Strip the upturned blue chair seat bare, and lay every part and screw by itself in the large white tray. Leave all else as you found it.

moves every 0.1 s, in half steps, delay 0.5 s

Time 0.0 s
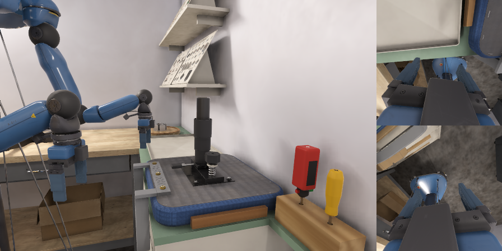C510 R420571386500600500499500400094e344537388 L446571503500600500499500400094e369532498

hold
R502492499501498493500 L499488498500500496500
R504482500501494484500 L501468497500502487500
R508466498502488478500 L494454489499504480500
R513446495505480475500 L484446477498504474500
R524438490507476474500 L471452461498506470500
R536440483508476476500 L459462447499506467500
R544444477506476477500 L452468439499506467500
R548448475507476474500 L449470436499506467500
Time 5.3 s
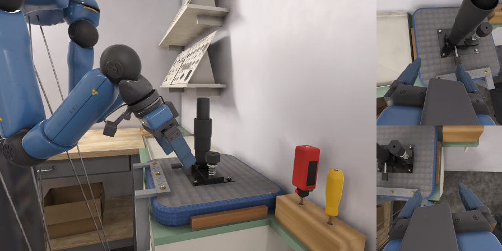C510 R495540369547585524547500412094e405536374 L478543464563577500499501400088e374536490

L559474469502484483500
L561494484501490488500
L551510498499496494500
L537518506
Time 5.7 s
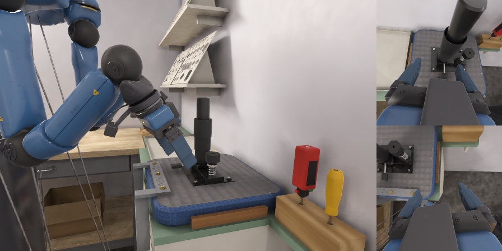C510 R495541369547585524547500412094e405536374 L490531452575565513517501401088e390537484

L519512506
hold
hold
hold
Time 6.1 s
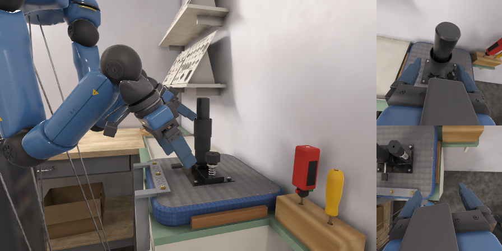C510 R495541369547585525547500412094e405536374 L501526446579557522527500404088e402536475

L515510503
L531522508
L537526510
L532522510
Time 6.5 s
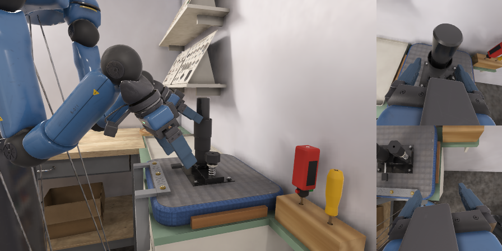C510 R495541369547585525547500412094e405536374 L507529447580556522527500404088e403535474

L519512506
hold
hold
L497500499502500499460
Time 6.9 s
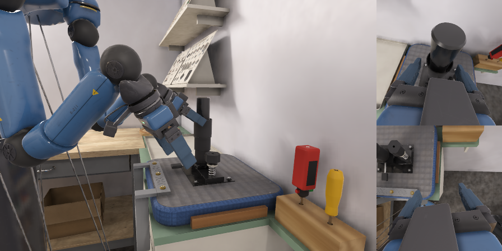C510 R495541369547585525547500412094e405536374 L511532448580556523527500404088e404535474

L500500500502500499460
L503500501500500500460
hold
L500500500500500500460
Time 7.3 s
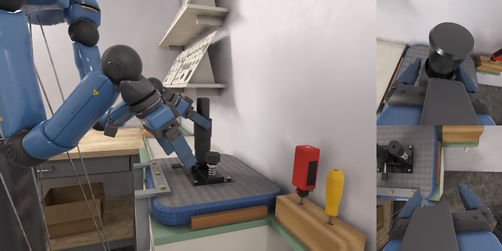C510 R495541369547585525547500412094e405536374 L515534449580556522527500404088e406535474

L497500499500500500460
L497500499500500500490
L498500501500500500490
L500500500500500500490
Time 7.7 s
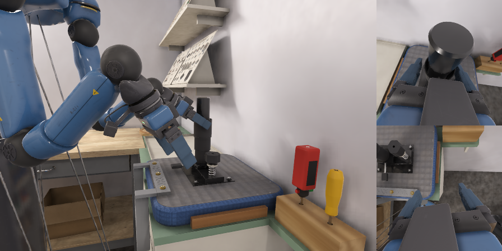C510 R495541369547585525547500412094e405536374 L515534449580556523527500404077e406535474

hold
hold
hold
hold
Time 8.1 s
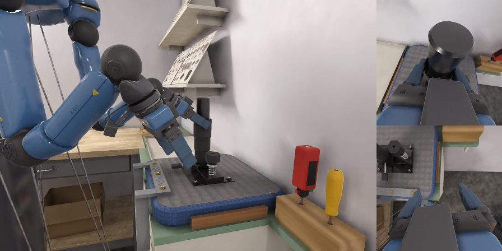C510 R495541369547585525547500412094e405536374 L514535449580556523527500404067e406535474

L498496505
L497494508
L497492508
hold
L500494500
L500492496
L502490495
L502490495
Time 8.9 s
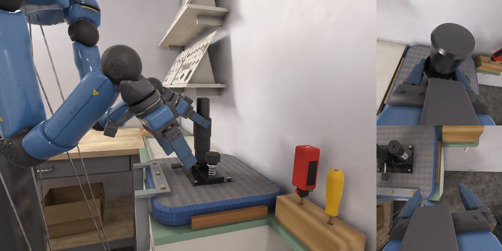C510 R495541369547585525547500412094e405536374 L514534450580556523527500404067e406535475

hold
hold
hold
hold
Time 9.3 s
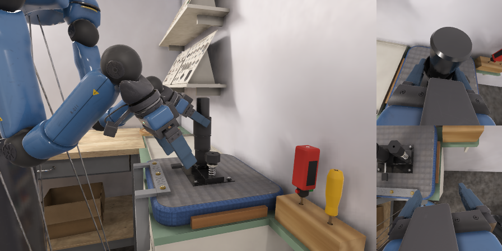C510 R495541369547585525547500412094e405536374 L514533450580556523527500404067e406535474

hold
hold
L500470500
L500440500
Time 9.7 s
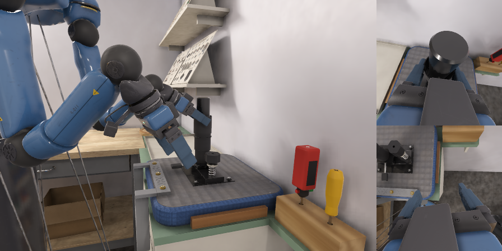C510 R495541369547585525547500412094e405536374 L515532449580556523527500404067e407535474

L499418498
L499404498
L500394500
L500394500
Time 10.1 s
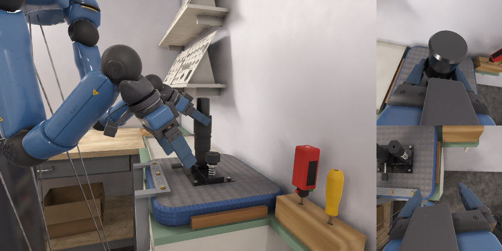C510 R495541369547585525547500412094e405536374 L515532449580556523527500404067e407535474

L500394500
L499400507
L493434542500498500500
L487472579500494500500
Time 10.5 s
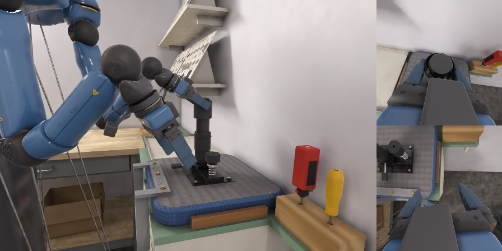C510 R495541369547585525547500412094e405536374 L514514449580556523527500404067e415532469

L482502600500492500500
L481524602500494500500
L481546593500494500500
L481564580500492500500
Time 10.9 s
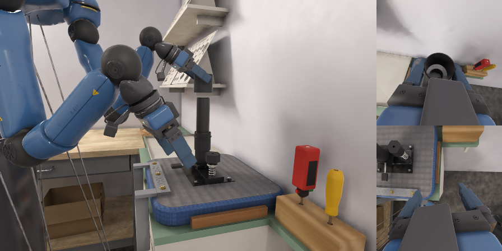C510 R495541369547585525547500412094e405536374 L514494449580556522527500404067e429524460

L481574571502492499500
L481578568502494499500
L480578569500494500500
L480578569500494500500
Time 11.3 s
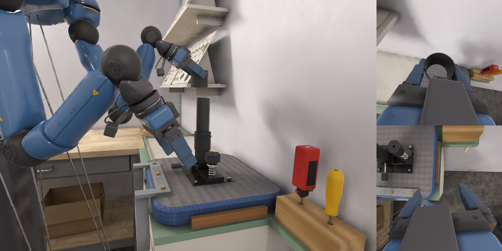C510 R495541369547585525547500412094e405536374 L511490469579556526531500405067e428527469

L481578568500494500500
L482578570500494500500
L484574574500494500500
L486570577500494500500
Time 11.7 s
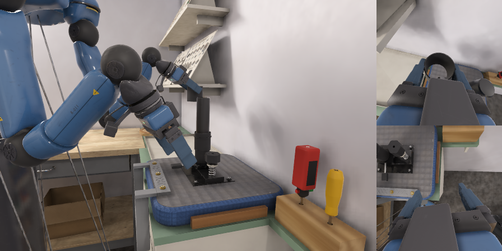C510 R495541369547585525547500412094e405536374 L507506486577556530536500407067e411534480

L489564582502492499500
L492560588502492499500
L496554592500494500500
L501546597500494500500
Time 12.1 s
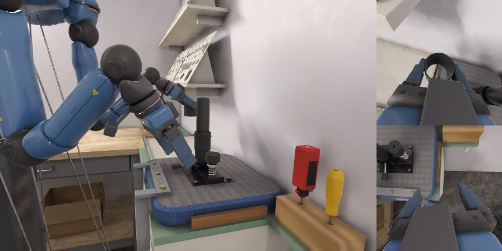C510 R495541369547585525547500412094e405536374 L503524502576556533540500408067e393537485

L504538599500494500500
L507532600500494500500
L509528604503492501500
L509526604503492501500
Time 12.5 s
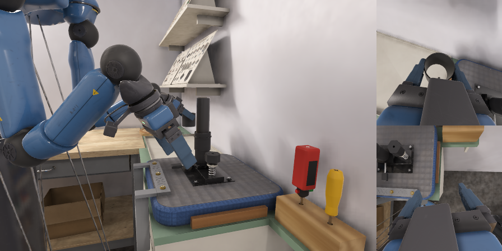C510 R495541369547585525547500412094e405536374 L501539520574556537544500410067e385537484

L511526603500494500500
L512526604500494500500
L510526605501494502500
L511526603501494502500
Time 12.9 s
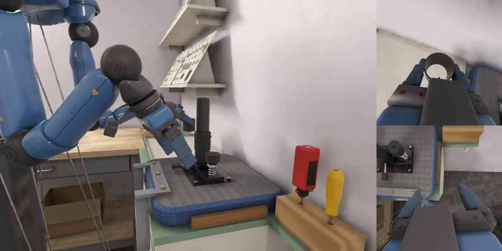C510 R495541369547585525547500412094e405536374 L501548542573556539548499412067e389537485

L511526603500494500500
L511526603500494500500
L511526603503494501500
L511526603503494501500
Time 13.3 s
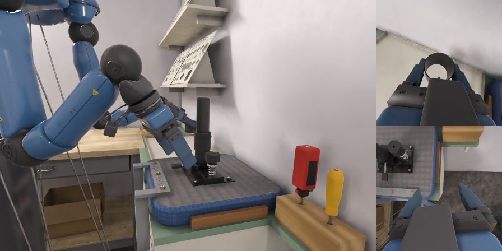C510 R495541369547585525547500412094e405536374 L503555565571556543553500415067e399536493

L510524601500494500500
L511524594500494500500
L511526573
L512528548501498502500
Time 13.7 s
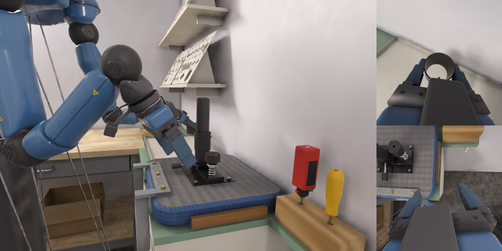C510 R495541369547585525547500412094e405536374 L505562588569556547556499417067e409533505

L513530529
L515532515
L514534509
L511532508
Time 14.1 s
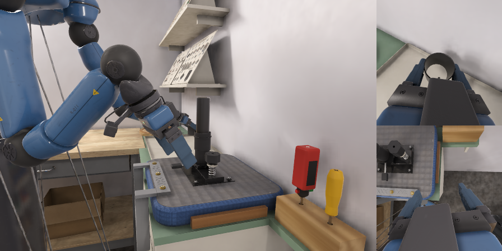C510 R495541369547585525547500412094e405536374 L507568610566555550560500420067e418525520

L505520506
L502506504500500500513
hold
hold
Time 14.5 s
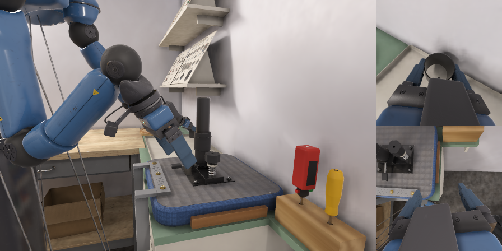C510 R495541369547585525547500412094e405536374 L510576618566556551561500421067e424518529

hold
hold
hold
hold
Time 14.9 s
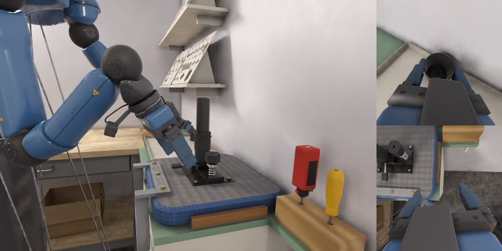C510 R495541369547585525547500412094e405536374 L511581620566556551561500421067e428512534

hold
L492478493
L483458484
L472442476
L469428471
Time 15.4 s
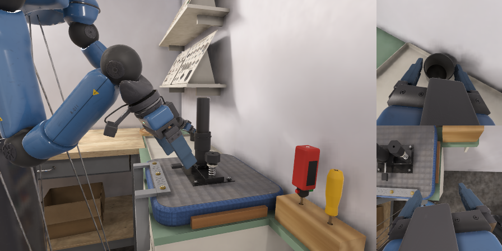C510 R495541369547585525547500412094e405536374 L511581620566556551561500421080e428512534

L471436454499506498500
L482464422498518496500
L491486396500526496500
L494494386502528495500
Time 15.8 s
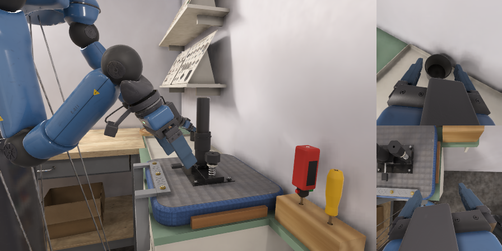C510 R495541369547585524547500412094e405536374 L509575617566556551561500421080e424518529

L496494385501528493500
L495494383499530494500
L494494384499530494500
L494494384499530494500
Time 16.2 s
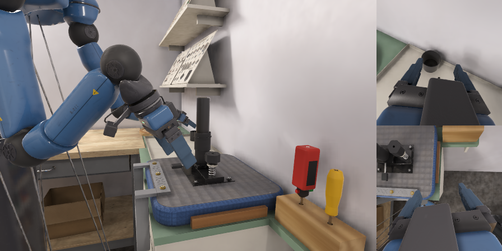C510 R495541369547585525547500412094e405536374 L504564607569555547556499417080e414528517

L494494384499530494500
L494494386499528494500
L495492383499528494500
L495486383499530494500
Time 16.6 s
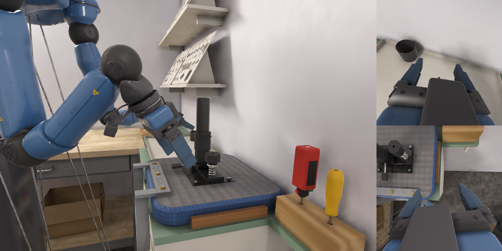C510 R495541369547585525547500412094e405536374 L502562578580552529535498407080e404534502

L496478385501530493500
L500472387501530493500
L503464388499530494500
L503460390499530494500
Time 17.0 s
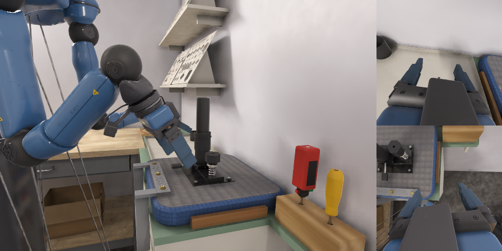C510 R495541369547585525547500412094e405536374 L500560553587549512515496401080e394537491

L504458392499530494500
L505454393499530494500
L503454393499530494500
L502456391499530494500
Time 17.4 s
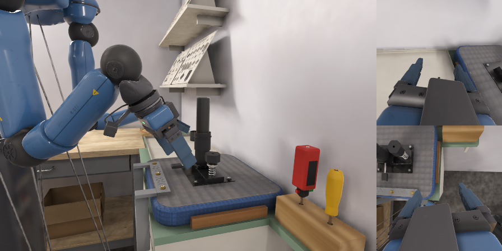C510 R495541369547585525547500412094e405536374 L499555528589545493493497400080e386537483

L502456391499530494500
L503456393497530495500
L503454393497530495500
L503454393499530494500
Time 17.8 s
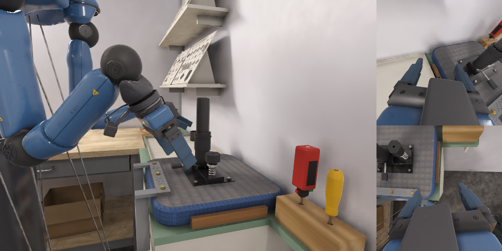C510 R495541369547585525547500412094e405536374 L500545504587541474472497404080e381537480

L508462394499528494500
L522478400500524496500
L534492414498516496500
L537504440499508498500
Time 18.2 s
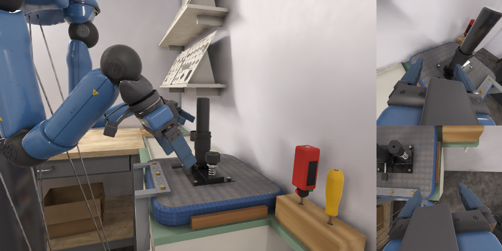C510 R495541369547585525547500412094e405536374 L500536481581538455452498412080e380537482

L530510466
L515506485
hold
hold
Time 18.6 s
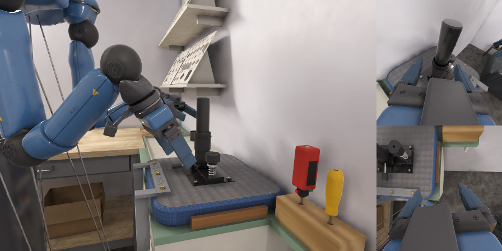C510 R495541369547585524547500412094e405536374 L503529458573535441437500422080e385537484

L514506488
L530514475
L535514473
L531514477
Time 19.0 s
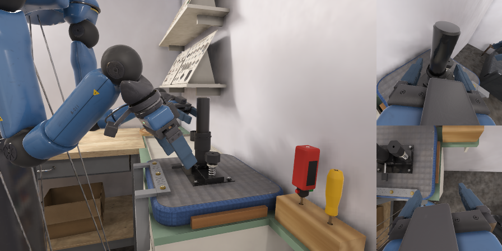C510 R495541369547585525547500412094e405536374 L508530452572535439435500424080e391537485

L518508486
hold
hold
L498498501500500500460
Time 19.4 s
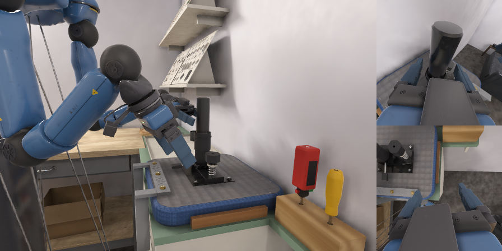C510 R495540369547585525547500412094e405536374 L512532448571535439435500424080e394537485

L500500500500500500460
L502500499500500500460
hold
L500500500500500500460
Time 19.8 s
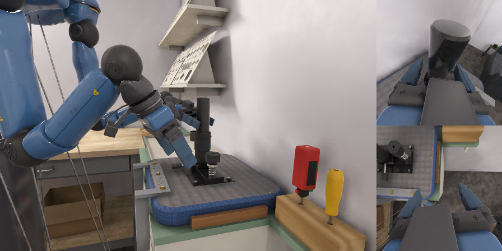C510 R495541369547585525547500412094e405536374 L515534446572535439435500424080e397537485

L498500501500500500460
L498500501500500500490
L500500500500500500490
L500500500500500500490
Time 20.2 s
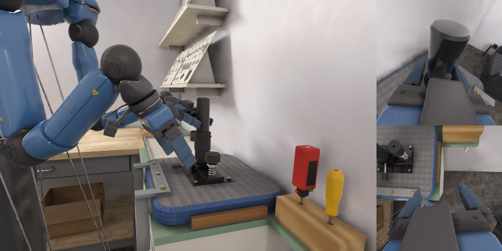C510 R495541369547585525547500412094e405536374 L515534446572535439435500424060e397537485

hold
hold
hold
hold
hold
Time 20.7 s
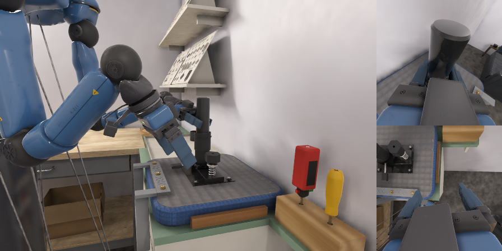C510 R495541369547585525547500412094e405536374 L515534446572535439435500424051e397537485

L502472499
L501440497
L501408497499500498490
L497392499499500498490
L496382500498500496490
L496384502499502498500
L494400514502502499500
L492422531507502501500
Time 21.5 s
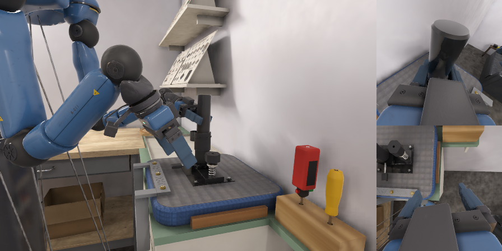C510 R495541369547585525547500412094e405536374 L516531446571535440436500424049e399537484

L481470559513504507500
L470512585519508510500
L461542590523510513500
L455556582524508515500
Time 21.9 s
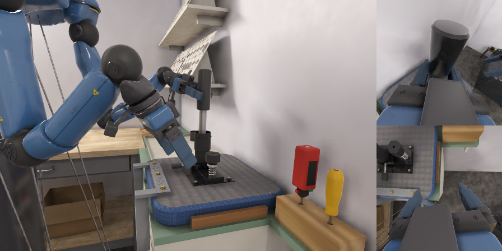C510 R495541369547585525547500412094e405536374 L515506446571536439435500424049e411534484

L450568573524508515500
L448574565523508513500
L449574563523508513500
L447574564524508515500
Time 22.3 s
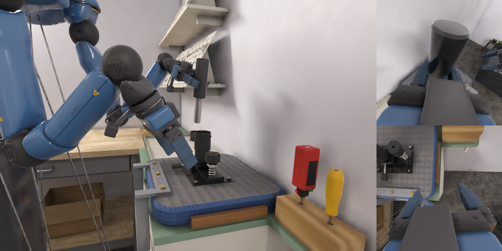C510 R495541369546585525547500412094e405536374 L512499458566546441432503426049e419532488

L448576565524508515500
L449576567524508515500
L449574567524508512500
L451572571527508508500
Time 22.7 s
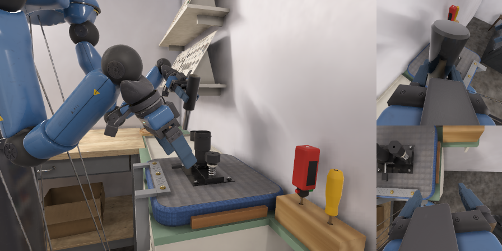C510 R495541370547585525547500412094e405536374 L501515475557563447427508432049e413534491

L457568574528508510500
L465566579529506512500
L473562586528506515500
L481556593527508517500
